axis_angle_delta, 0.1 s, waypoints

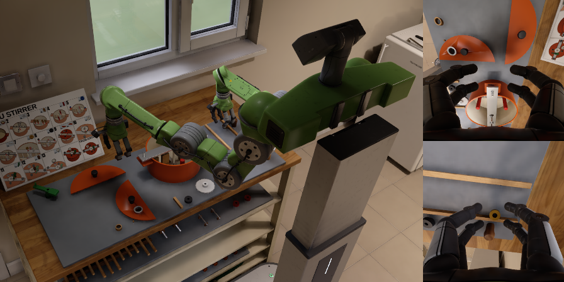R 642 -123 61, -5 -7 -100, 99 13 -6, 38, tips 18 -27 147, 18 27 146, -18 27 147, -18 -27 147. L 557 446 201, 0 0 -100, 100 1 0, 51, tips 18 34 133, 18 -34 133, -18 -35 134, -18 34 133. Base. Camera -634 932 1367, 60 -47 -65, -57 -82 7

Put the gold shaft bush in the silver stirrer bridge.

right position: 0.0 -0.1 -2.4; rotation: 0.95 -0.25 -0.17 0.6; gripper: 3.8; index: 0.0 0.0 0.0; middle: 0.0 0.0 0.0; ring: 0.0 0.0 0.0
left position: 0.0 0.0 0.0; gripper: 5.2; thumb: 0.0 0.0 0.1; index: 0.0 -0.1 0.0; middle: 0.0 -0.1 0.0; ring: 0.0 0.1 0.0
base: 0.0 0.0 0.0
